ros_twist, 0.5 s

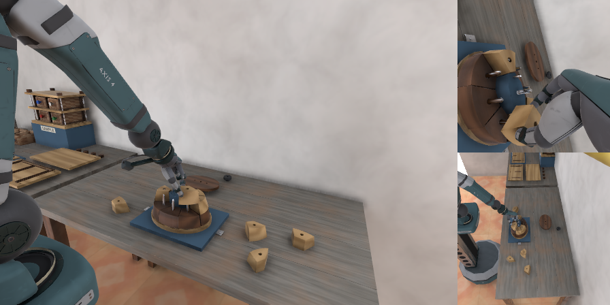R 474 -65 153, 8 -36 -93, 94 34 -6, 23, tips 14 20 125, 15 70 125, 7 45 63. Base. Camera -93 -431 514, 88 33 -34, 36 -93 3

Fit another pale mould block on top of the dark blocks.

twist: {linear: {x: 0.000, y: 0.001, z: -0.025}, angular: {x: 0.01, y: 0.01, z: -0.01}}
gripper: {position: 0.007}
thumb: {thumb_x: 0.000, thumb_y: 0.000, thumb_z: 0.000}
index: {index_x: 0.000, index_y: 0.000, index_z: 0.000}
middle: {middle_x: 0.000, middle_y: 0.000, middle_z: 0.000}
cmd_vel: {linear: {x: 0.000, y: 0.000}, angular: {z: 0.000}}
